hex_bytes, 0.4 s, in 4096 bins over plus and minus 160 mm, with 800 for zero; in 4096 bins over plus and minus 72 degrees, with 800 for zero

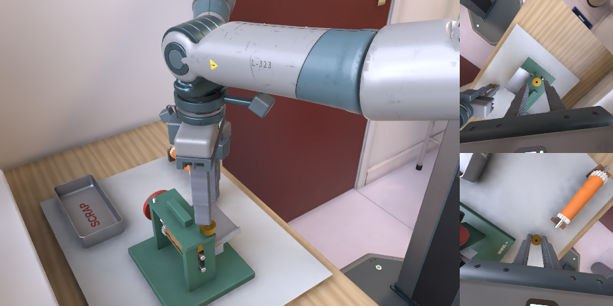R -51 638 738, 0 100 0, 45 0 89, 27. L -42 464 515, 0 100 0, -14 0 -99, 42. Base. Camera 1428, -1 58 82, 100 1 0

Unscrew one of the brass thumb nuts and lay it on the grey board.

8008008007FF7FD801B0C8048098C5800800800B8B800800800
